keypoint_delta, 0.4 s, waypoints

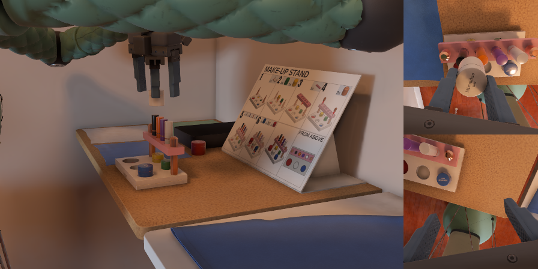R -94 111 948, 4 99 11, 78 4 -62, 86. L -120 145 1150, 0 100 1, 13 0 -99, 36. Base. Camera 354, 0 22 98, 100 0 0

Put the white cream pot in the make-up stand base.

R511460496477495504523499546 L460510457509500508487500493 B500500500
